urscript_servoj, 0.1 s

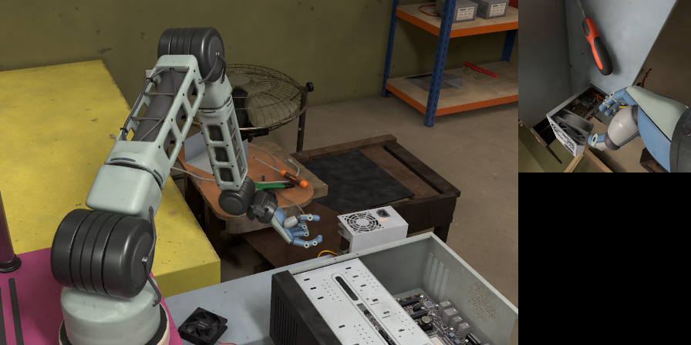R joints -53 61 -9 109 -92 54 -23, 811 199 541, 89 -43 16, 6 -24 -97, 41, tips 13 13 104, 20 66 105, 5 66 105, -8 34 56, -18 33 50. Camera 160 -904 1453, 35 79 -51, 92 -40 2
servoj([-0.9247, 1.0678, -0.1653, 1.8984, -1.5986, 0.9360, -0.4035])
rq_move(125)
set_thumb([0.013, 0.013, 0.104])
set_index([0.020, 0.066, 0.105])
set_middle([0.005, 0.066, 0.105])
set_ring([-0.008, 0.034, 0.056])
set_little([-0.018, 0.033, 0.050])

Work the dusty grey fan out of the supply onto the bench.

servoj([-0.9176, 1.0704, -0.1691, 1.8919, -1.6042, 0.9309, -0.4067])
rq_move(126)
set_thumb([0.012, 0.013, 0.104])
set_index([0.020, 0.065, 0.105])
set_middle([0.005, 0.067, 0.105])
